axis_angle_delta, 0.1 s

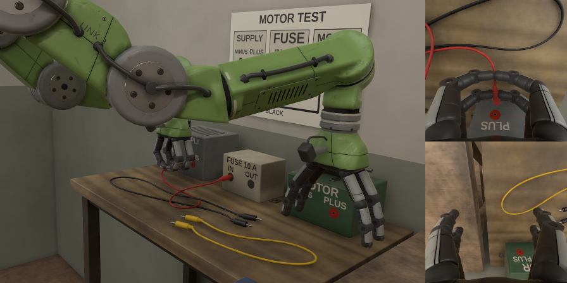R 424 -332 82, 0 0 -100, -1 100 0, 126, tips 18 -74 147, 18 74 147, -18 74 147, -18 -74 147. L 483 183 32, -5 0 -100, -1 100 0, 0, tips 19 3 130, 18 -11 130, -18 -11 129, -18 10 129. Base. Camera -144 -673 336, 65 73 -21, 75 -66 4

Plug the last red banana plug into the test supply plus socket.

right position: 0.0 0.0 0.0; index: 0.0 0.0 0.0; middle: 0.0 0.0 0.0
left position: 0.3 0.1 0.0; rotation: -0.01 0.09 -1.00 3.3; thumb: 0.0 -1.4 -1.5; index: 0.0 1.5 -0.8; middle: 0.0 2.5 -1.8; ring: 0.0 -2.4 -1.9
base: 0.0 0.0 0.0
